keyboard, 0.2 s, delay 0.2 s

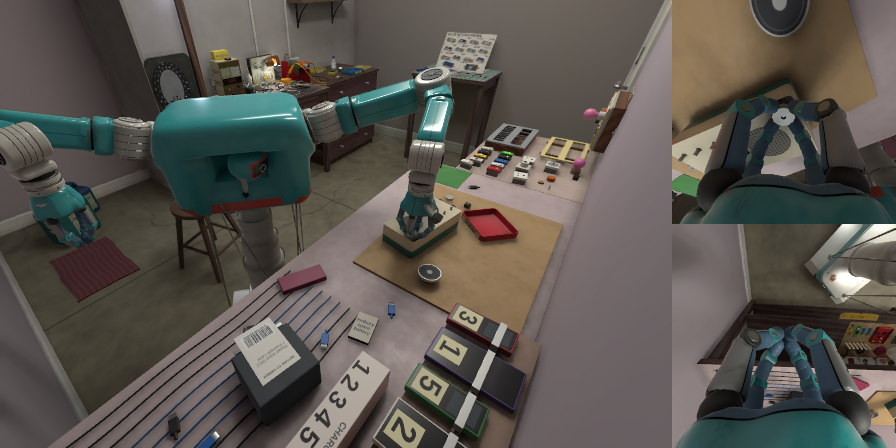R -561 421 520, 0 100 0, 99 0 16, 5, tips 0 -9 124, 9 0 124, 0 9 123, -9 0 123. L 190 515 637, 0 100 0, -52 -1 -85, 18, tips 0 15 122, 16 0 123, 0 -16 122, -15 0 123. Base. Camera 598, -1 60 80, 100 2 0

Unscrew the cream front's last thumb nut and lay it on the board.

R> x1 L> q26 x15
